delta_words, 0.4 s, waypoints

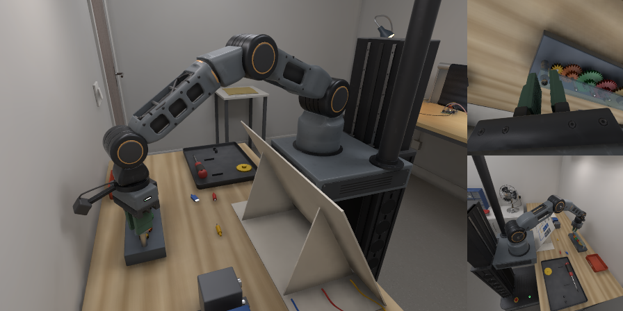R -210 400 492, 1 100 0, -77 1 63, 16. Base. Camera 498, 0 43 90, 100 1 0

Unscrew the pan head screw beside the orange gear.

R right 0 ccw 38 close 9 B500500500
